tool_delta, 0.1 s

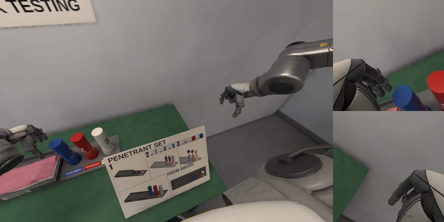R 271 362 394, 0 100 0, -26 0 97, 48, tips 11 7 134, 16 95 136, 7 47 80, -11 43 71. L -495 436 249, 0 100 1, 59 1 -81, 73, tips 11 -6 134, 25 -95 135, 7 -95 135, -11 -96 131. Base. Head -22 44. Camera 684, 0 70 72, 100 0 0

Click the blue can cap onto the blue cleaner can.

R500500500500500500499t500501500r500500500 L492534484499499500501t500500500i500500500m500500500r500500500 B500500500
